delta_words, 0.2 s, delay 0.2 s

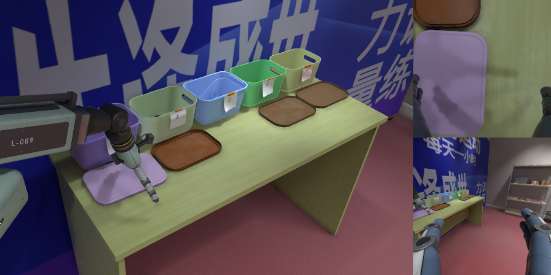R 97 518 108, 46 7 88, 89 -10 -45, 126, tips 0 -75 146, 12 74 147, -12 74 147. L -144 778 832, 20 96 17, 58 2 -82, 126, tips 0 99 129, 12 -100 130, -12 -100 130. Camera 1567, 4 60 80, 100 -6 0

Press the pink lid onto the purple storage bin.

L down 6t500503496i500498498m500498498
